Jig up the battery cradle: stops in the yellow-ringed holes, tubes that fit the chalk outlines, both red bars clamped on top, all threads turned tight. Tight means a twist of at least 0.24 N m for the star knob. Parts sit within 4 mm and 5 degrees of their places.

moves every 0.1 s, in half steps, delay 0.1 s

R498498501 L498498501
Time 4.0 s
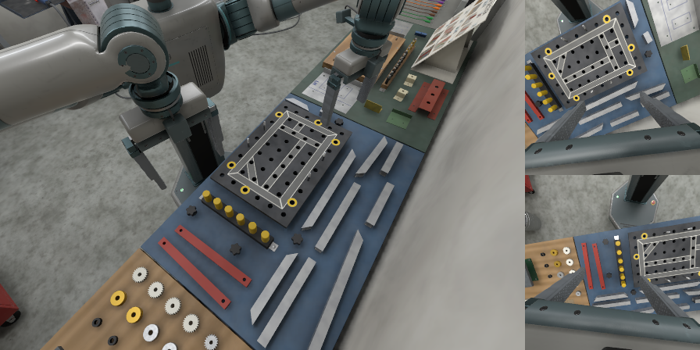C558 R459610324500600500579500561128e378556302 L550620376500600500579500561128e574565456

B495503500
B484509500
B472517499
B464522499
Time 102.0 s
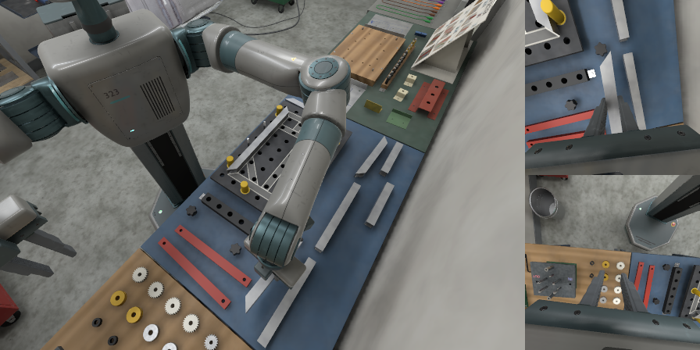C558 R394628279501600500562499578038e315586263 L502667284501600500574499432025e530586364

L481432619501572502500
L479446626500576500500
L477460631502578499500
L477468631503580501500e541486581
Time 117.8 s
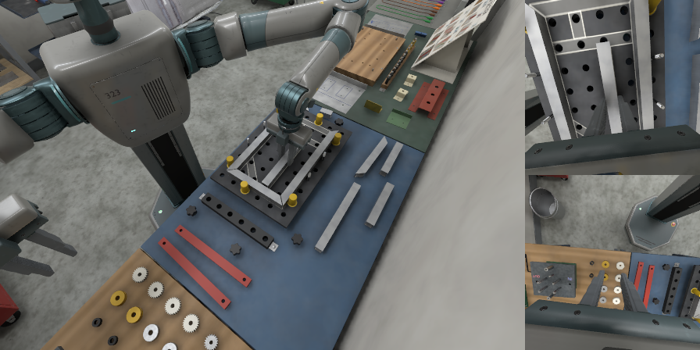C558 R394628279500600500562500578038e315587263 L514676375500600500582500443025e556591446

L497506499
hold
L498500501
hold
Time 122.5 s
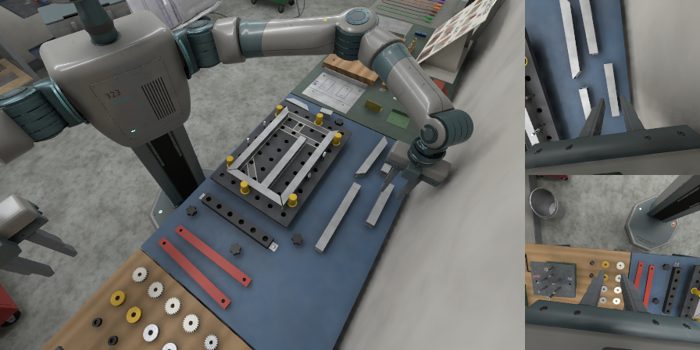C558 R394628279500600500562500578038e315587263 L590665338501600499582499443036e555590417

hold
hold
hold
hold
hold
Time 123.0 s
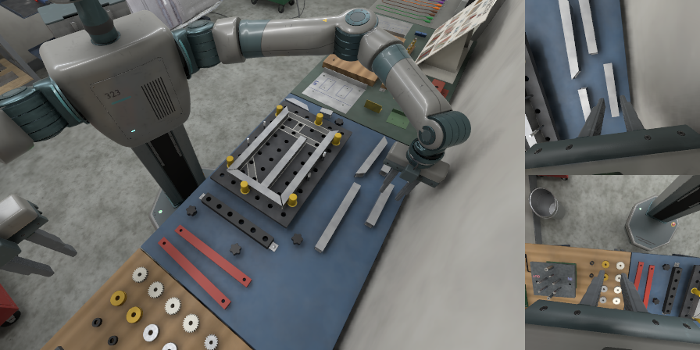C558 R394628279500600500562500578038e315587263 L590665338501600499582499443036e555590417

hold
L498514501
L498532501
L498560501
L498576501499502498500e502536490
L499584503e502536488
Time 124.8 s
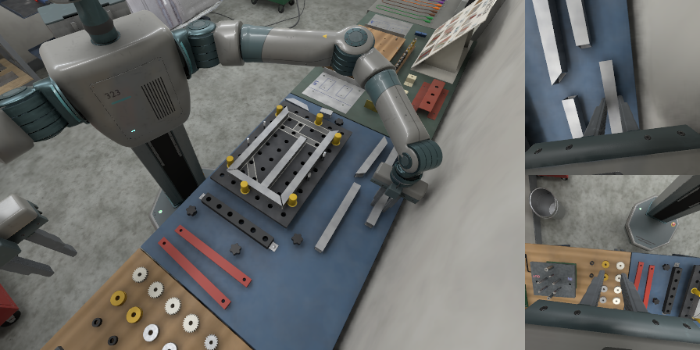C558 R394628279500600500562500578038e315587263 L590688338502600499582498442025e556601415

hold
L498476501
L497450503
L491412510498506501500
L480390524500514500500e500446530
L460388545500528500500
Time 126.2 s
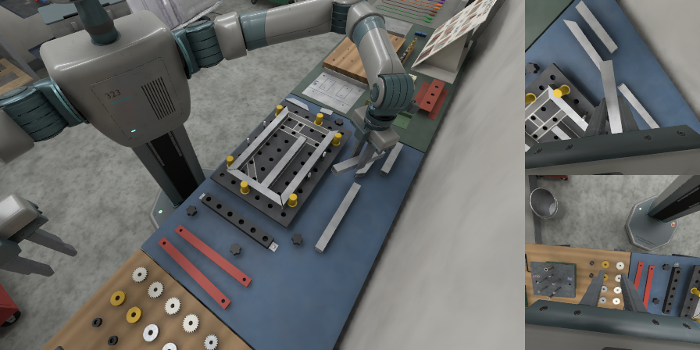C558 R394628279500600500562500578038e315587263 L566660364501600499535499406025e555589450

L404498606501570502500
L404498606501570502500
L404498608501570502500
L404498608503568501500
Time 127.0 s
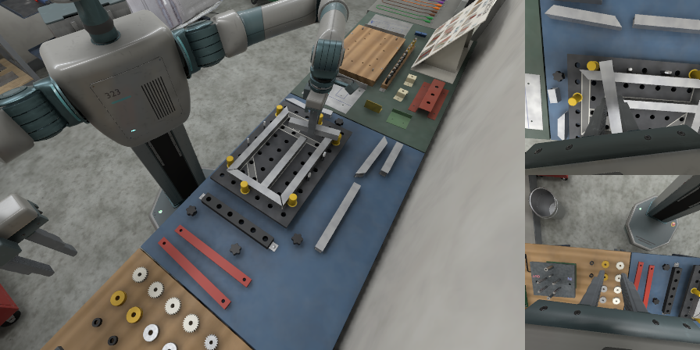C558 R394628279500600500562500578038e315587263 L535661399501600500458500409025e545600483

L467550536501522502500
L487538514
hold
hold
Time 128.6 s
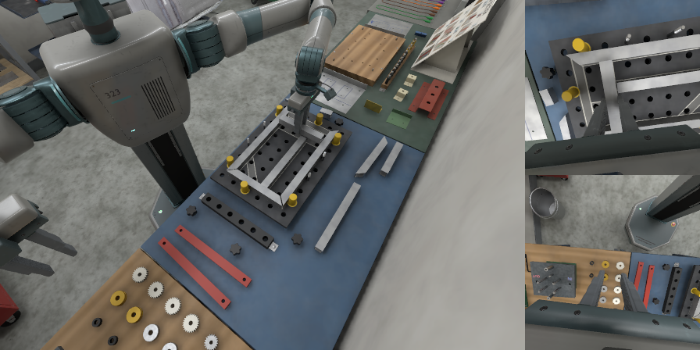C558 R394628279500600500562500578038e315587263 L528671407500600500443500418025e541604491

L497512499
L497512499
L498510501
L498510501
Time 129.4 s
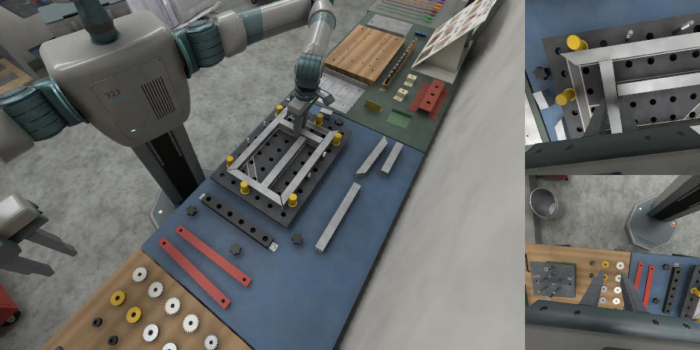C558 R394628279500600500562500578038e315587263 L528676406500600500443500418025e542605490

L496506502
hold
hold
L498496501
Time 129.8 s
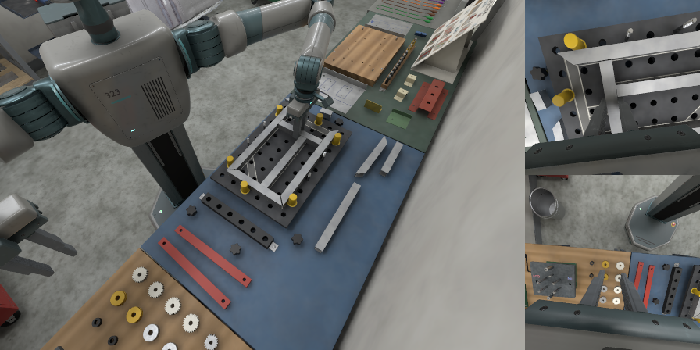C558 R394628279500600500562500578038e315587263 L527677406500600499443499418025e542605490

hold
hold
hold
L498498501500500500511
hold
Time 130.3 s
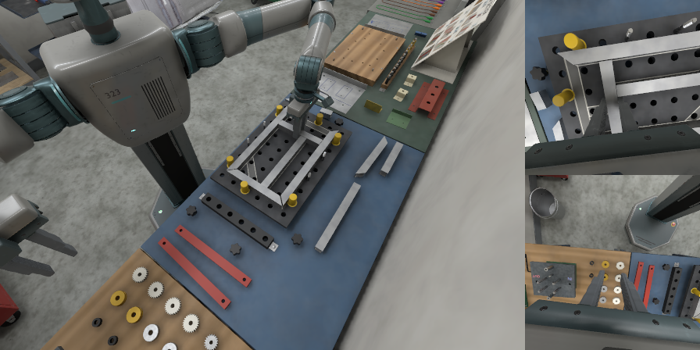C558 R394628279500600500562500578038e315587263 L527677406500600500443500418025e542605490

hold
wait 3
L499478503
L499452503501500497500
L500416500
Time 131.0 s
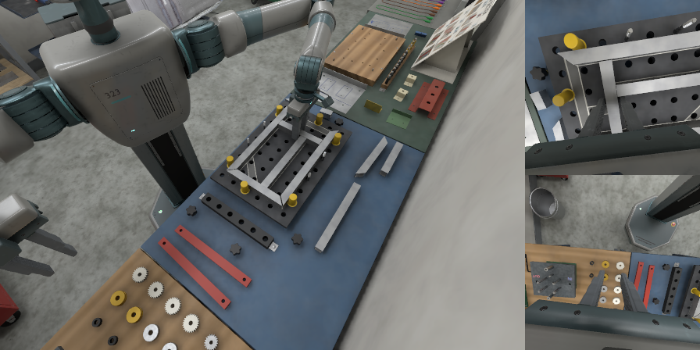C558 R394628279500600500562500578038e315587263 L527677406500600500443500418036e542605490

L504392494500496500500
L529396470500482500500
L555416444500464500500
L578448422500450500500
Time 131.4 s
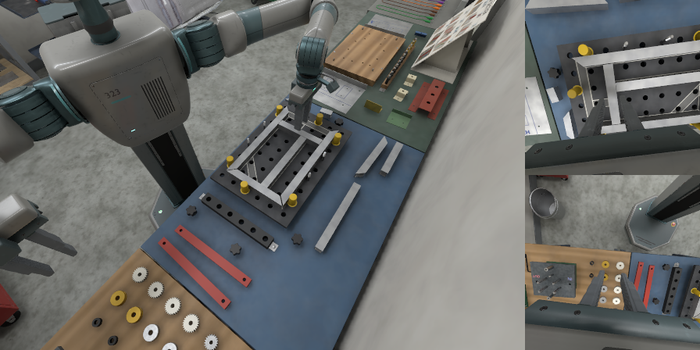C558 R394628279500600500562500578038e315587263 L529661405500600500445500416036e543602488

L591472407500440500500e540462409
L596490403500436500500e537464404
L599494401499434498500e534466401
L599498401499436498500e531470398
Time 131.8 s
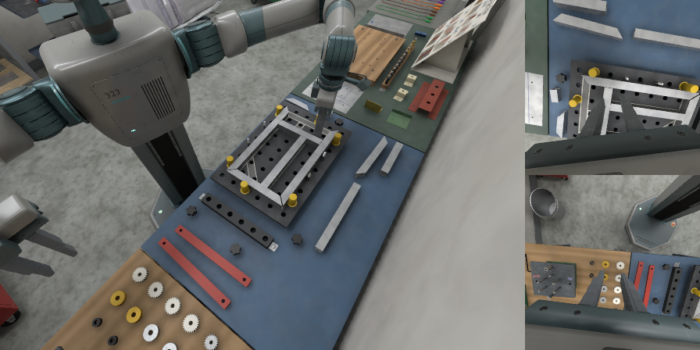C558 R395628279500600500562500578038e315587263 L543655390500600500474500403036e549596475

L599500401499436498500
L601502401499434498500
L601506401498434496500
L597520405498438494500
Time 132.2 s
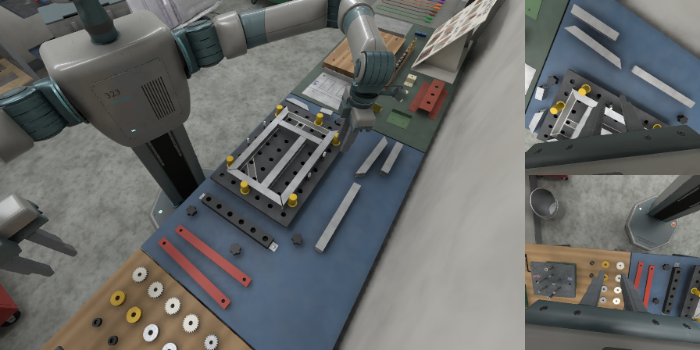C558 R394628279500600500562500578038e315587263 L560655373499600501511501401036e554592458

L587536413498444494500e513498401
L564552436498458494500
L541556463498474496500
L522542484
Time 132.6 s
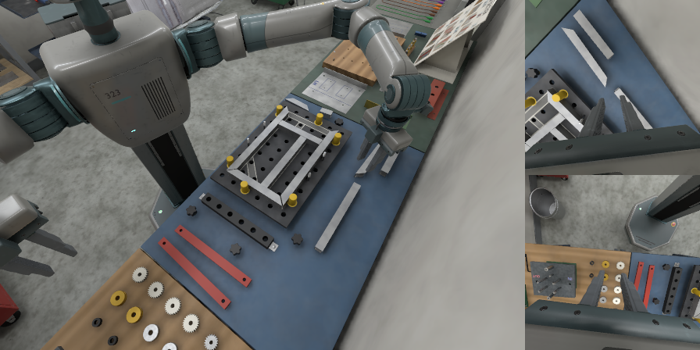C558 R394628279500600500562500578038e315587263 L575660358500600500543500410036e556591442

L509524496497494499500
hold
hold
L498498501499500498500
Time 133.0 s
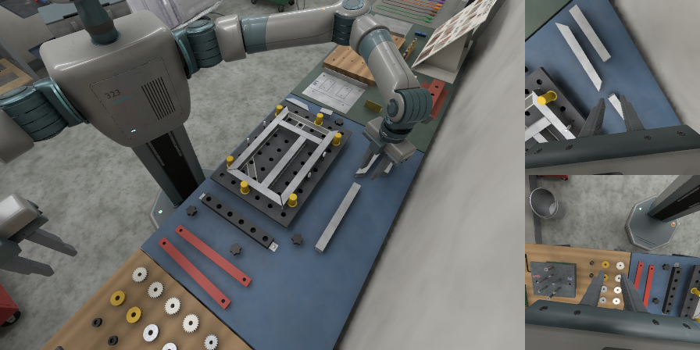C558 R394628279500600500562500578038e315587263 L578665356501600499548499412036e557593440

L498498501
hold
B497502500
B489509500
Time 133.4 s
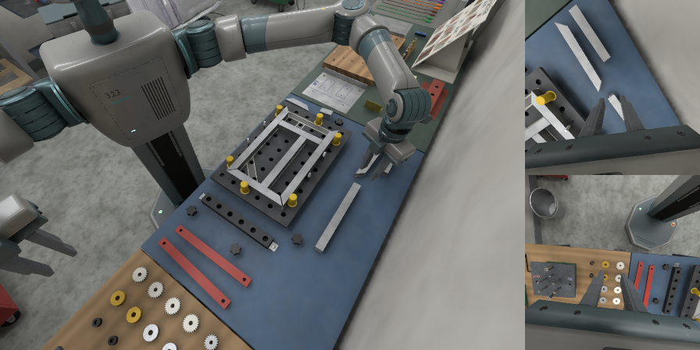C558 R394628279500600500562500578038e315587263 L578665356501600499548499412036e557593440

B477518500
B466526500
B459531500
B455535500
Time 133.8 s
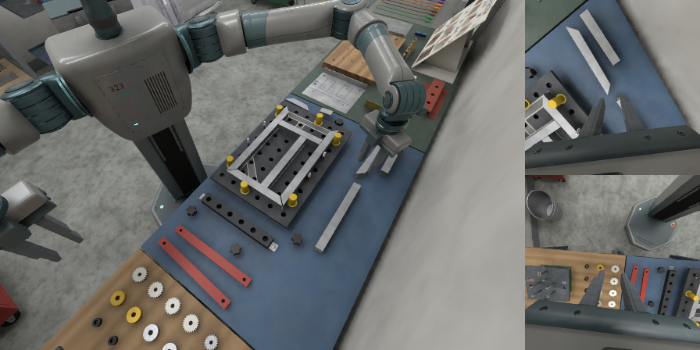C558 R394628289500600501562499578038e315587274 L577665367502600500548499412036e557593452

B455535499
B458532499
B465526500
B475519500
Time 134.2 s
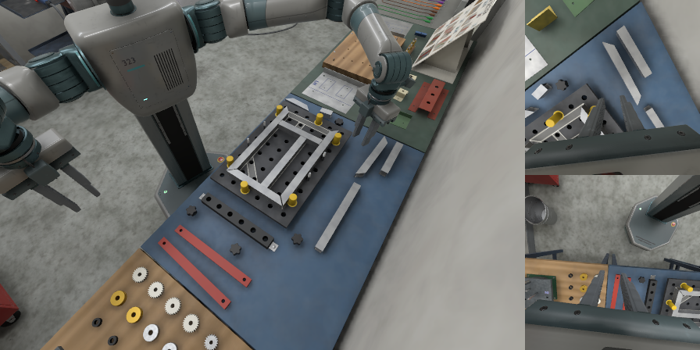C558 R394627316500600500562500578038e315587299 L578665392501600499548498412036e557593475

B487510500
hold
hold
hold
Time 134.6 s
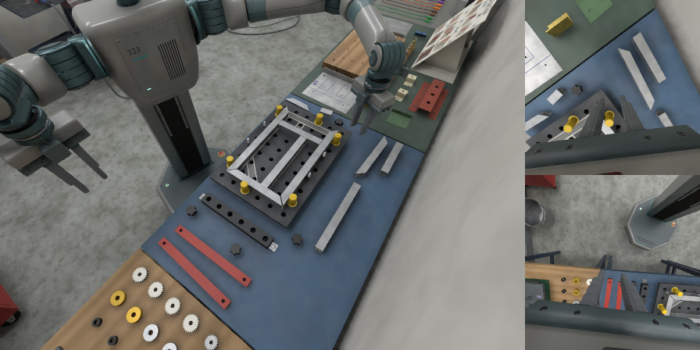C558 R394628324500600500562500578038e315587308 L578665401501600499548498412036e557593484

hold
hold
hold
hold
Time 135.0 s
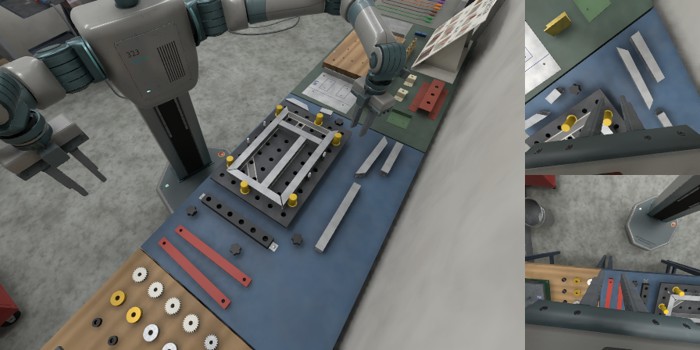C558 R394628323500600500562500578038e315587308 L577665401502600499548499412036e557593484

hold
hold
hold
hold
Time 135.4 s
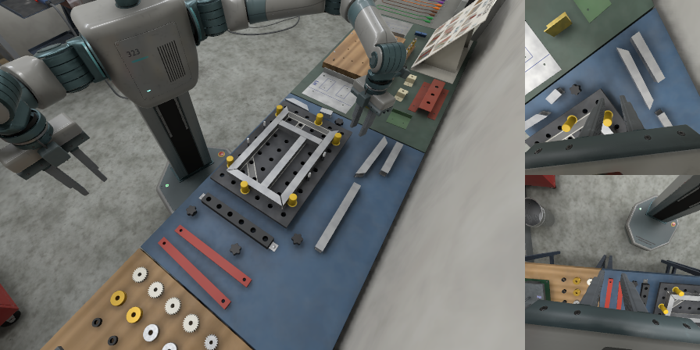C558 R394628323500600500562500578038e315587308 L578665400501600499548499412036e557593484

hold
hold
hold
L509496492501492502500
L522496480501484502500
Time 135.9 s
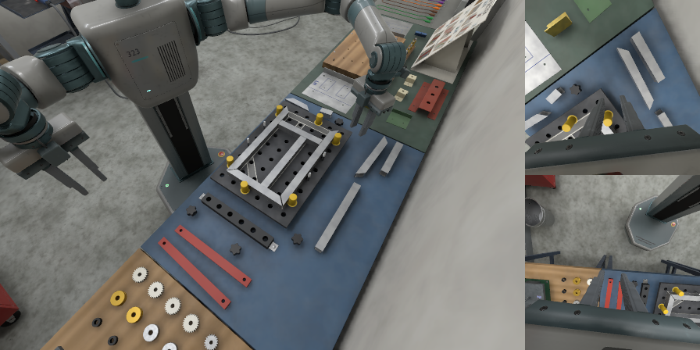C558 R394628324500600500562500578038e315587308 L578665401501600499548499412036e557593484

L539496464501474502500
L553498451501464502500
L561498444500460500500
L561496444499458498500
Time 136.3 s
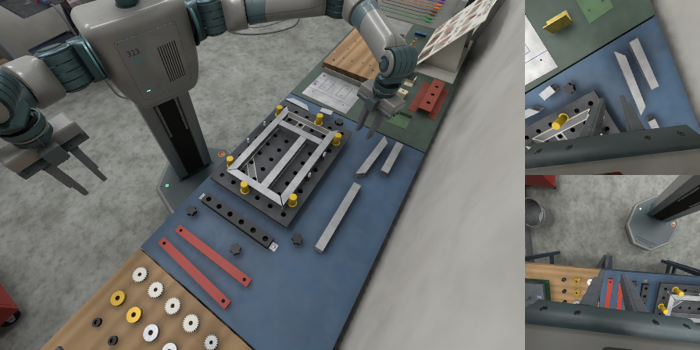C558 R394628324500600500562500578038e315587308 L583665396500600500559500419036e557593477

L552496454499464498500
L540496466499472498500e492496436
L524496479499484498500e495498457
Le496496476
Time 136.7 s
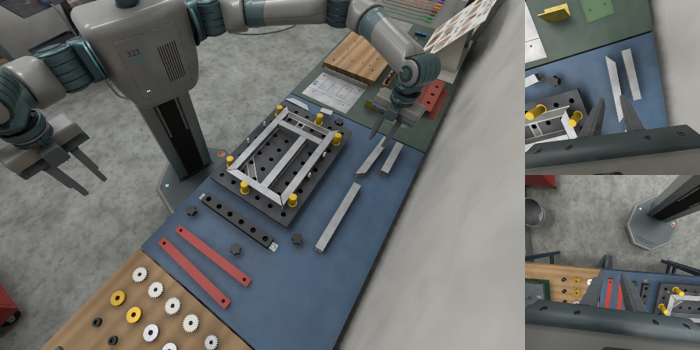C558 R394628323500600500562500578038e315587308 L593665387499600500575501434036e556594464

hold
L501498502
hold
hold
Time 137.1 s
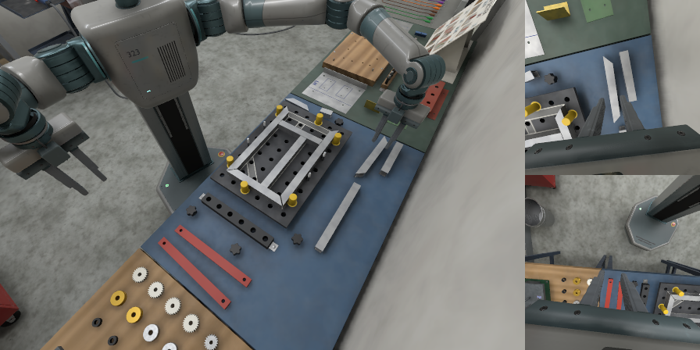C558 R394628324500600500562500578038e315587308 L594665386500600500577500436036e556593462

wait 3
L498514501
L498534501
L497562499
L499580498
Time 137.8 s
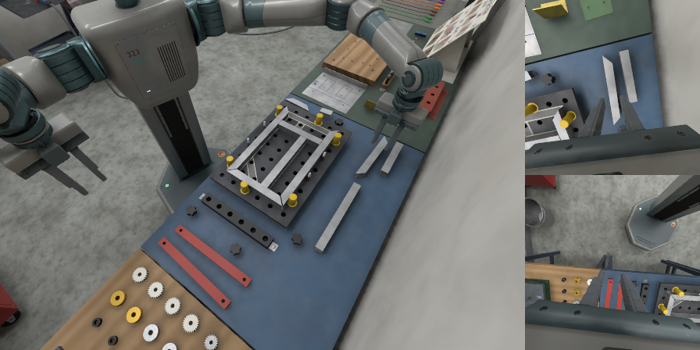C558 R394628324500600500562500578038e315587308 L594668385500600500577500436036e556594462

L500588500
L499582503
L499566503
L498548501e498520486
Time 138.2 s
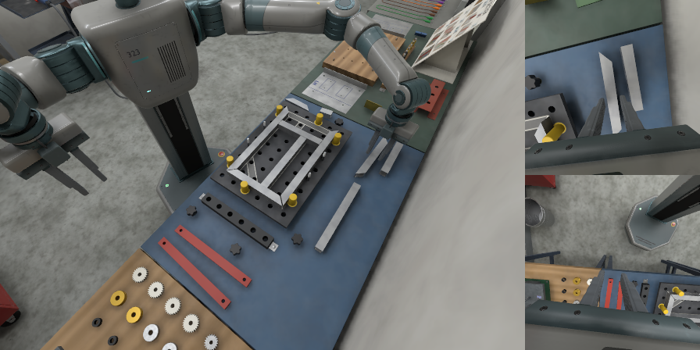C558 R394628323500600500562500578038e315587308 L594683385500600500577500436036e556601461

L498528501
L498512501
hold
hold
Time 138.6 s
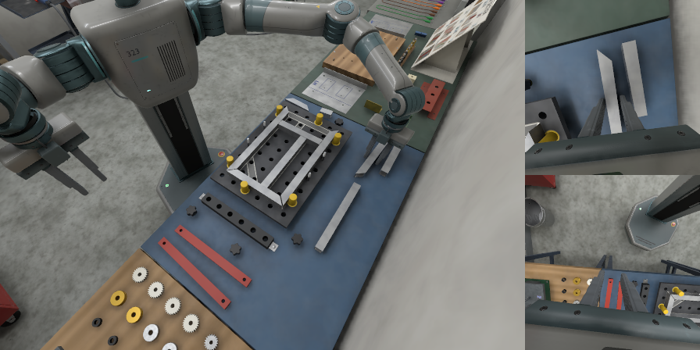C558 R394628323500600500562500578038e315587308 L594688385500600500577500436036e556604460

L499498503500500500477
hold
hold
hold
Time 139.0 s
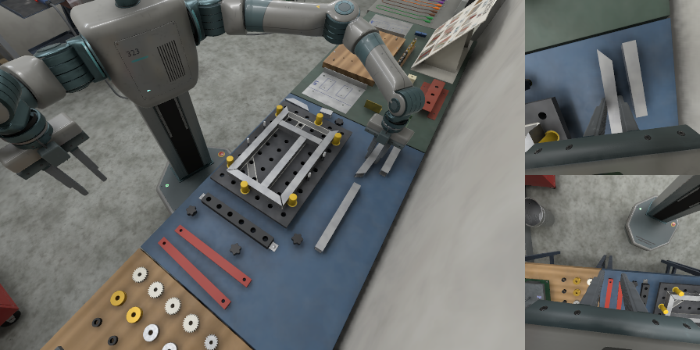C558 R394628323500600500562500578038e315587308 L594688385500600500577500436025e556604460

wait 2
L498476501
L496452502
L494416502500502500500
L486390508500508500500
L471380519500520500500
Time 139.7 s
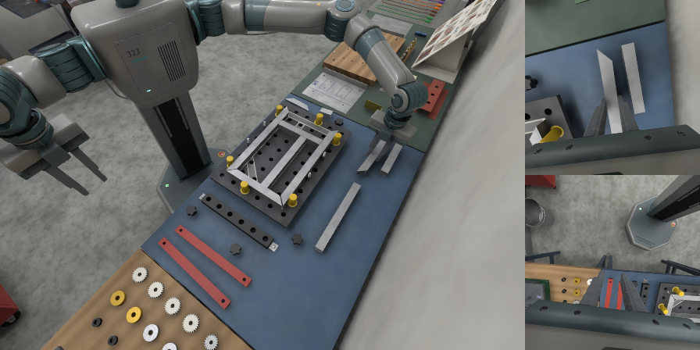C558 R394628323500600500562500578038e315587308 L594682385500600500577500436025e556601461

L454382530500532500500e501446543
L433396541500548500500e501450558
L418410552501560502500e500460567
L406430559501570502500e500474576
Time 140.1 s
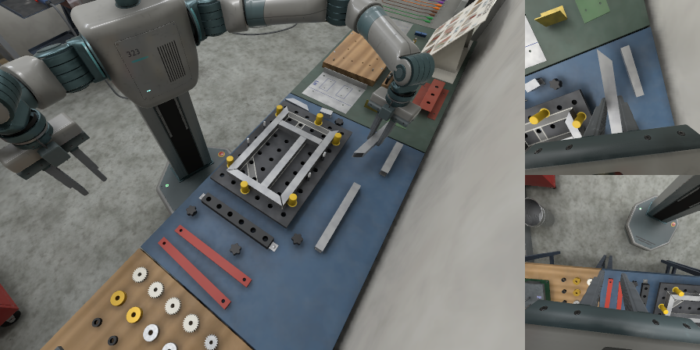C558 R394628324500600500562500578038e315587308 L588663389501600500565499424025e556592469

L399444564501574502500e498482577
L394458567501578502500
L394468567501578502500
L392478568503580501500
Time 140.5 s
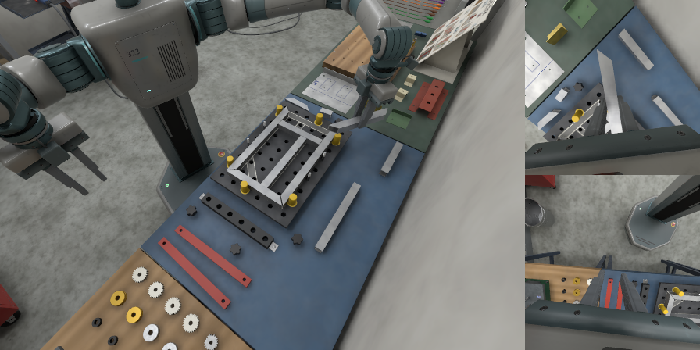C558 R394628324500600500562500578038e315587308 L572653399501600499529499404025e556588484

L394484567503580501500
L394490567501580502500e492502558
L394498567501578502500
L397514563501576502500
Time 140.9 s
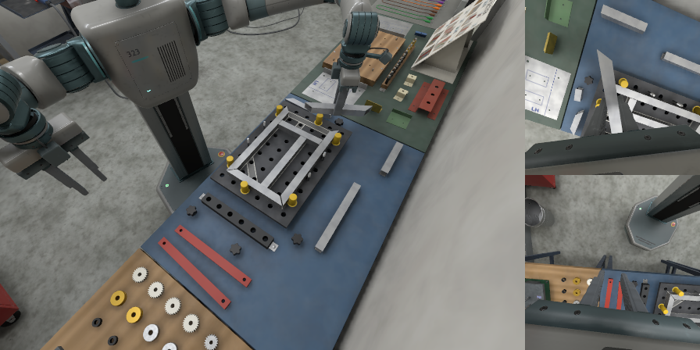C558 R394628324500600500562500578038e315587308 L555650410501600500484500401025e555589495

L403534558501570502500
L433566541501550502500
L462590523
L485590511
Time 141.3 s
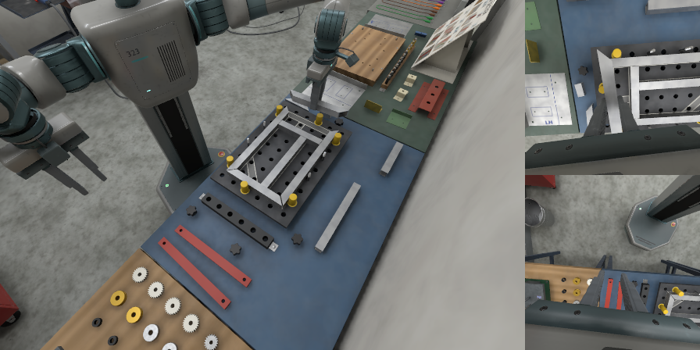C558 R394628324500600500562500578038e315587308 L539655419501600500446500416025e554592503

L493572505
L496542502
hold
hold
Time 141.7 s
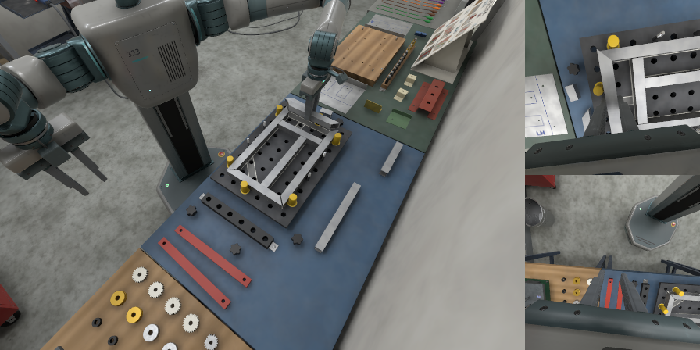C558 R394628323500600500562500578038e315587308 L538669421500600500443500418025e554597504

hold
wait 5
L499498503
L502500506
L504504509
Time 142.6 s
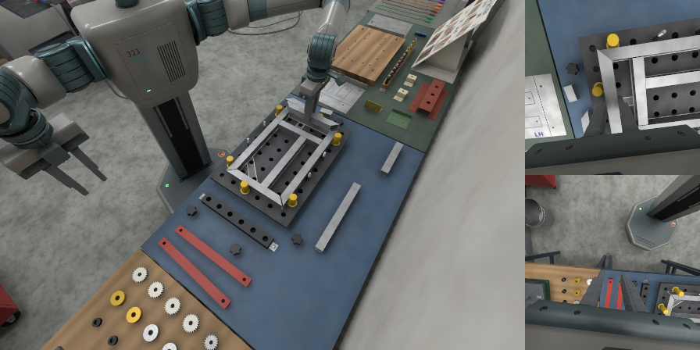C558 R394628324500600500562500578038e315587308 L538669421500600500443500418025e554598504

L504506509
L500510506
L499510503
L499512503e500496496
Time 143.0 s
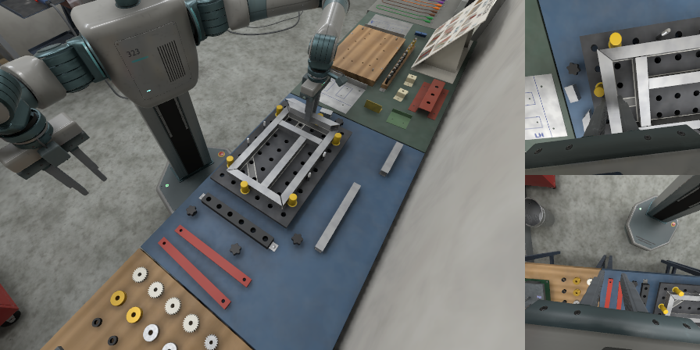C558 R394628324500600500562500578038e315587308 L538671422500600500443500418025e554599505

L499512503
L499510503
L499510503
L498510501
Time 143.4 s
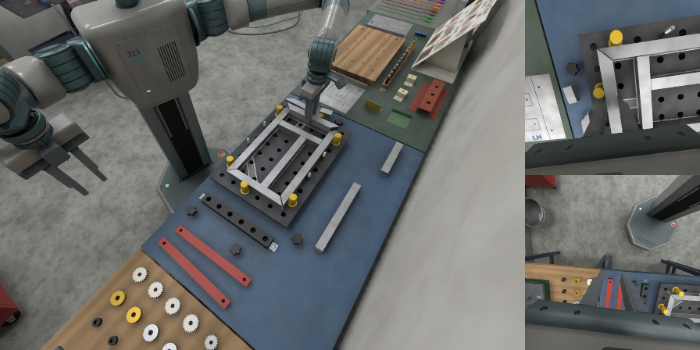C558 R394628324500600500562500578038e315587308 L538673422500600500443500418025e554598505

L498512501
L498512501
L499512503500502500500
L499510503
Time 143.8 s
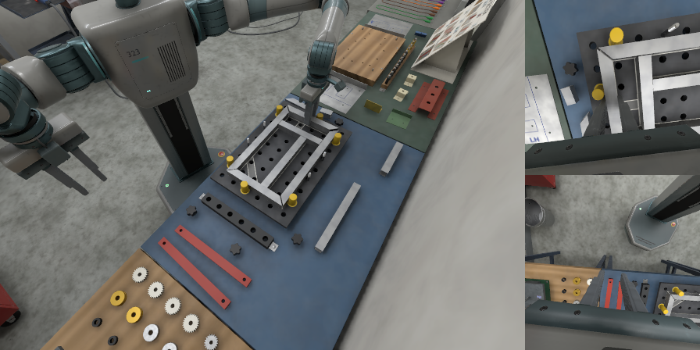C558 R394628324500600500562500578038e315587308 L539676422500600500443500418025e554599505

hold
hold
L498500501500500500511
hold
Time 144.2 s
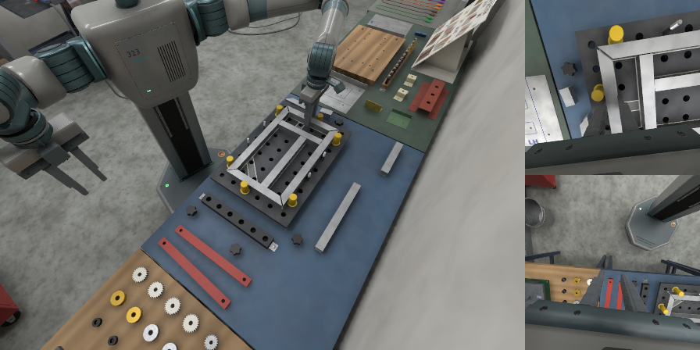C558 R394628324500600500562500578038e315587308 L539677422500600500442500418025e554600505

hold
L499500503
hold
hold
L498498501
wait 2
L498476501
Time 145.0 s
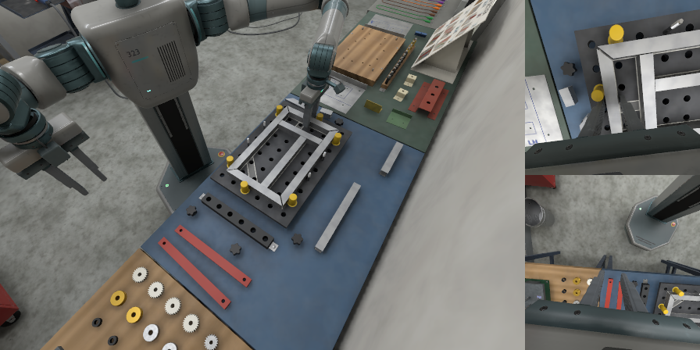C558 R394628324500600500562500578038e315587308 L538678422500600500442500418036e554600505

L498452501
L498420501
L499396503
L506380508500498500500
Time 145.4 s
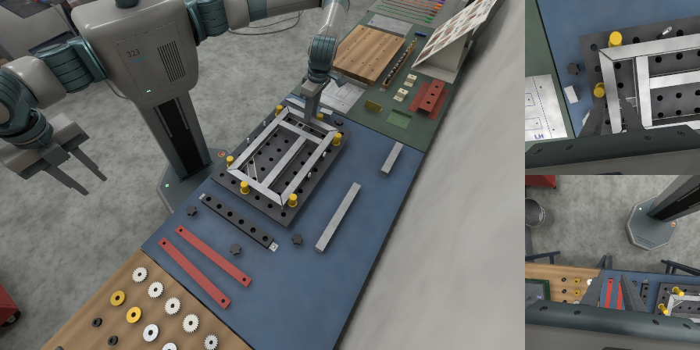C558 R394628324500600500562500578038e315587308 L538669422500600500442500418036e554598505

L515378520500496500500
L538400543500492500500e486476539
L560430566502486499500
L578472582502482499500
